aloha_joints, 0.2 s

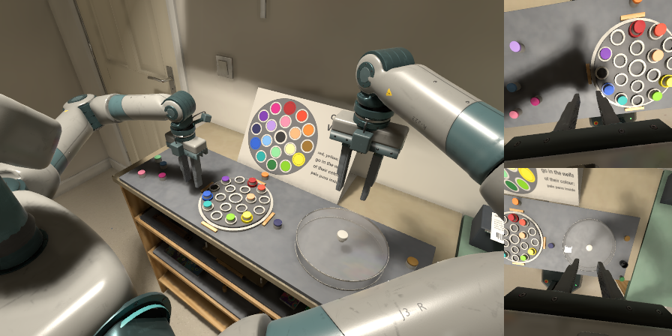R joints 121 46 -98 102 -67 99 -124, 560 -270 248, 0 0 -100, 0 -100 0, 44. L joints 88 46 -77 122 94 -100 76, 508 209 81, 0 0 -100, 0 -100 0, 40. Torso joints 618. Base. Camera 53 -364 664, 64 47 -61, 58 -81 -1
[1.536, 0.795, -1.352, 2.123, 1.646, -1.747, 1.334, 0.31, 2.103, 0.808, -1.712, 1.786, -1.164, 1.735, -2.157, 0.34, 0.618, 0.000, 0.000, 0.000]

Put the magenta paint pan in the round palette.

[1.534, 0.936, -1.344, 2.132, 1.651, -1.750, 1.203, 0.31, 2.104, 0.808, -1.711, 1.785, -1.163, 1.737, -2.157, 0.34, 0.617, 0.000, 0.000, 0.000]
